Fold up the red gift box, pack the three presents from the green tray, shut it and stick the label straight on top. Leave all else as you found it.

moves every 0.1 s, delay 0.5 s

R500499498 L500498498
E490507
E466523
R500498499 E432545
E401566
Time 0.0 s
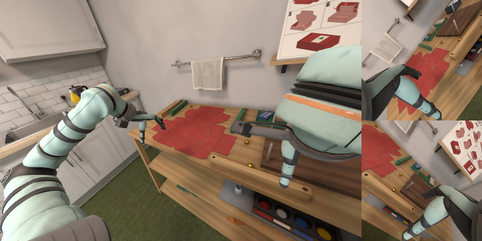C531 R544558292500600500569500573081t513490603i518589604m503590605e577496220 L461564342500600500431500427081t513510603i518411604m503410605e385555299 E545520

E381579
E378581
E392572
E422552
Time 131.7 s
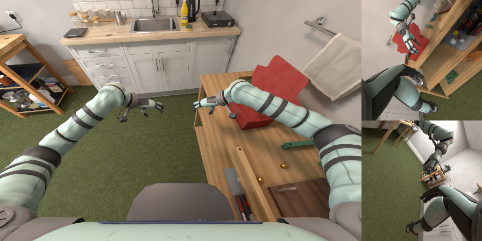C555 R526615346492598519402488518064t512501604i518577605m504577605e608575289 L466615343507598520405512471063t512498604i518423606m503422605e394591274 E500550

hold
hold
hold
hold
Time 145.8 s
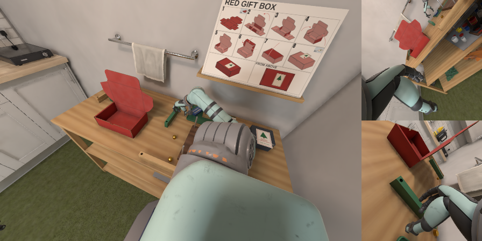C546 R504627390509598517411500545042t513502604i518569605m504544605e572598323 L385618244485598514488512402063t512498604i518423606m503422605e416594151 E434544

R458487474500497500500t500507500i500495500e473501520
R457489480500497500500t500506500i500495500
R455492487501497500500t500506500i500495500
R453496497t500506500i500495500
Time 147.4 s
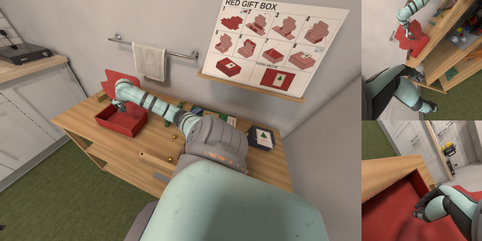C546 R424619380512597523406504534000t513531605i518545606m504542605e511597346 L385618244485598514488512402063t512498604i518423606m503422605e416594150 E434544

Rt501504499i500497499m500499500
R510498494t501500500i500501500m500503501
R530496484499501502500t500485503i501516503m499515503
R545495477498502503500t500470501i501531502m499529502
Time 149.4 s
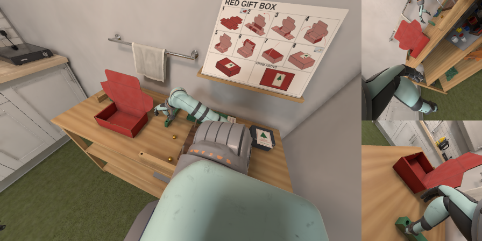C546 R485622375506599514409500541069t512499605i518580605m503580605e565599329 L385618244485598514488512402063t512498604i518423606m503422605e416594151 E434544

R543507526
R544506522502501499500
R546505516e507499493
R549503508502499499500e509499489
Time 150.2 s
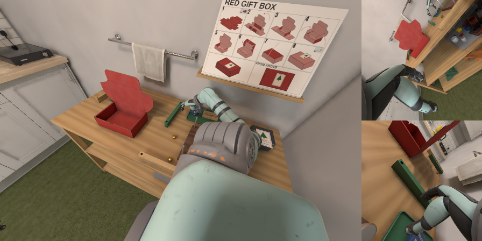C546 R523631399508598516410500545069t512499605i518580605m503580605e575596321 L385618244485598514488512402063t512498604i518423606m503422605e416594151 E434544

R551501492502498498500
R550501490501498498500
R551502488500498498500
R551501488500498498500
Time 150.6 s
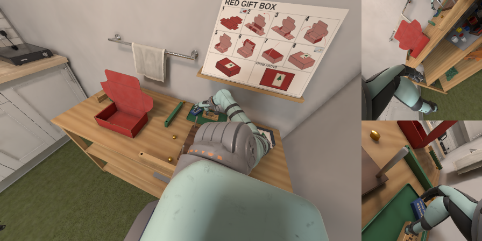C546 R545633401509598520409499542069t512499605i518580605m503580605e580595315 L384618244485598514488512402063t512498604i518423606m503422605e416594151 E434544

R550501488500498498500
R550502488500498498500
R551502488500498498500
R539500490
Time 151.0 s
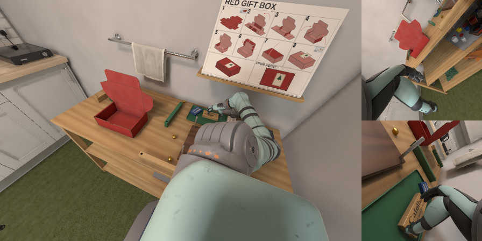C546 R568634398510597522408501539069t512499605i518580605m503580605e585592310 L385618244485598514488512402063t512498604i518423606m503422605e416594151 E434544

R517499495
hold
hold
hold
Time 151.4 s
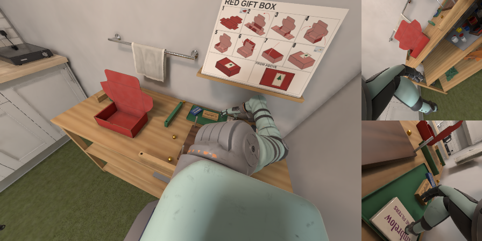C546 R591635393511597523407502536069t512499605i518580605m503580605e588588308 L385618244485598514488512402063t512498604i518423606m503422605e416594151 E434544

R506504501
R512510501501500499500
R510510500
R505507499
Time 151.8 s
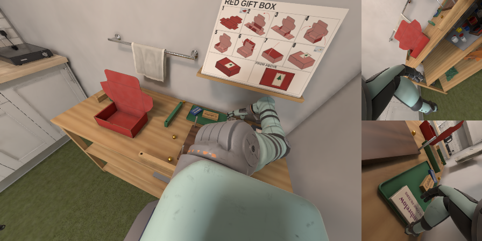C546 R598635391512597523406503535069t512499605i518580605m503580605e589586309 L385618244485598514488512402063t512498604i518423606m503422605e416594151 E434544

R501504499
R499502499
R496502501
R493502503
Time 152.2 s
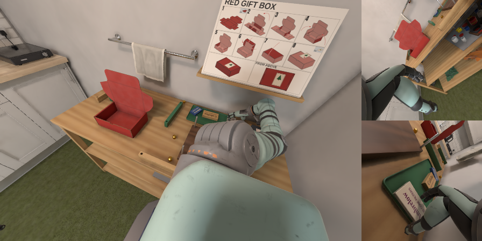C546 R601639392512596523406504535069t512499605i518580605m503580605e588586311 L385618244485598514488512402063t512498604i518423606m503422605e416594151 E434544

R491502504
R490502505i502503500
R490502504
R492499503
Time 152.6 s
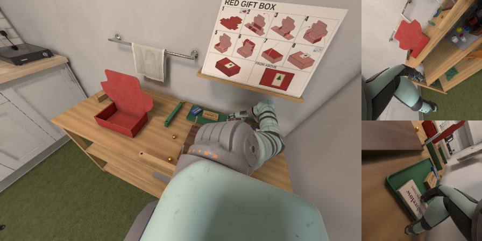C546 R601640392512596524406503535069t512499605i517579605m503580605e587587313 L385618244485598514488512402063t512498604i518423606m503422605e416594151 E434544

R495495501
R497493500500500500500i499499500
R495493501499500501500
R492495503497500501500
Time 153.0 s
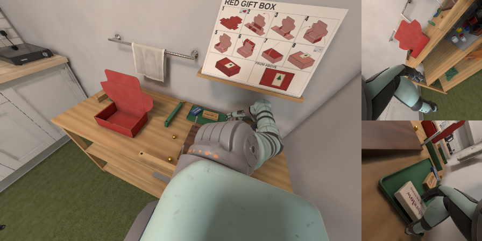C546 R598641394512596524406504535069t512499605i518581605m503580605e586588313 L385618244485598514488512402063t512498604i518423606m503422605e416594151 E434544

R490498502496500502500
R490500500496500503500
R493499499498500503500
hold
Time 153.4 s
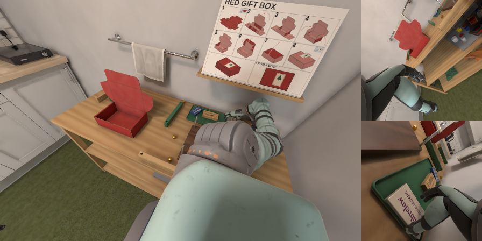C546 R595640394513596523406504535069t512499605i518581605m503580605e586588312 L385618244485598514488512402063t512498604i518423606m503422605e416594151 E434544

R500498499500500500500
R500498499
R501498498
R507499494501500501500
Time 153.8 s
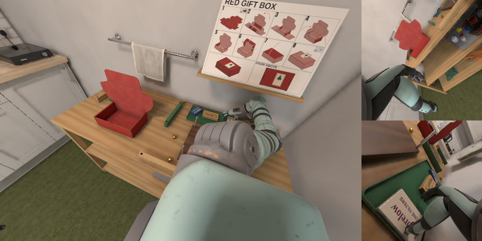C546 R591640395509598518406503535069t512499605i518580605m503580605e586587314 L385618244485598514488512402063t512498604i518423606m503422605e416594151 E434544

R512500491502500501500
R510504492
R506507495
R501505498
R499501500
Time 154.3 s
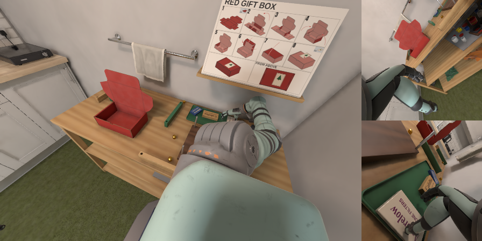C546 R591640395509598518406502535069t512499605i518580605m503580605e586587314 L385618244485598514488512402063t512498604i518423606m503422605e416594151 E434544

R497499501
R495498501
R495498501
R495498501
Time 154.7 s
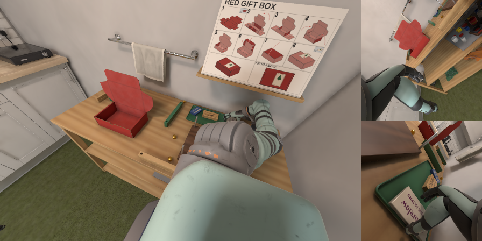C546 R595642393508598519406501535069t512499605i518580605m503580605e585588314 L385618244485598514488512402063t512498604i518423606m503422605e416594151 E434544

R495499501
R495500501
R495500501
R495501501
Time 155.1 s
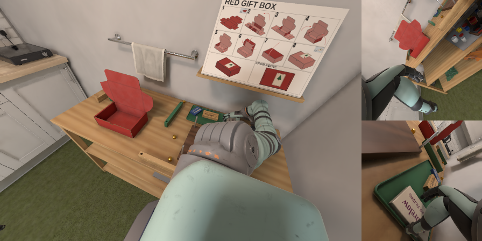C546 R594643393508598519406501535069t512498605i518580605m503580605e585589314 L385618244485598514488512402063t512498604i518423606m503422605e416594151 E434544

R495501501
R496500501
hold
R501498498
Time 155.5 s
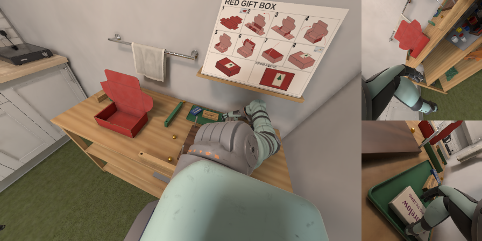C546 R592643394508598519406501535071t512497604i518580605m503580605e585589314 L385618244485598514488512402063t512498604i518423606m503422605e416594151 E434544

R502498498
hold
hold
hold
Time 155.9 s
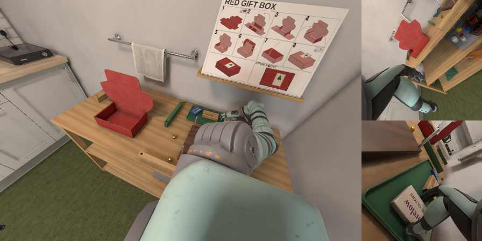C546 R589644395508598519406501535070t512498604i518580605m503580605e584590314 L385618244485598514488512402063t512498604i518423606m503422605e416594151 E434544

Rt500505500i500495500m500495500
hold
Rm500495500
Rt500504500i500496500m500495500
Rt500504500i500495500m500495500
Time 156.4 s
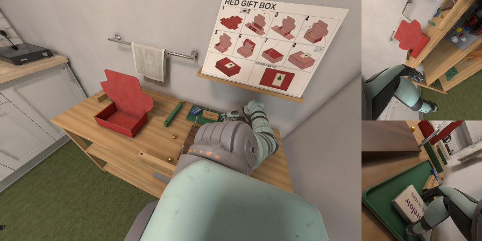C546 R590644394508598519406501535070t512498605i518580605m503580605e584590314 L385618244485598514488512402063t512498604i518423606m503422605e416594151 E434544

Rt500504500m500495500
Rt500499500i500495500m500499500
Rt500503500i500499500
Rt500508500i500496500m500498500
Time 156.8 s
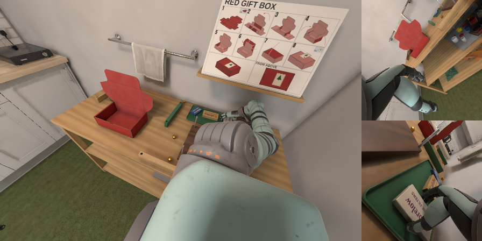C546 R590644394508598519406501535060t512503605i518576605m503575605e584590314 L385618244485598514488512402063t512498604i518423606m503422605e416594151 E434544

Rt501515500i500494500m500496500
hold
Ri500492499m500495499
Ri500491500m500494499
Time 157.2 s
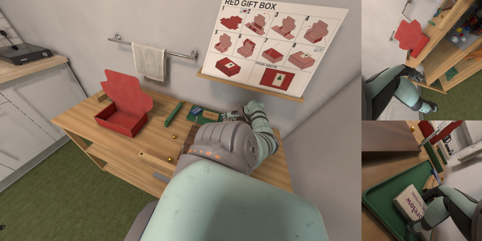C546 R590644395508598519406501535056t513503604i517572605m503572605e584590314 L385618244485598514488512402063t512498604i518423606m503422605e416594151 E434544

Rt500512499
Rt500513499i500492500
hold
R499494499
R498486499
R495478499
R491473498e507494492
R492476498e505496494
R496488498
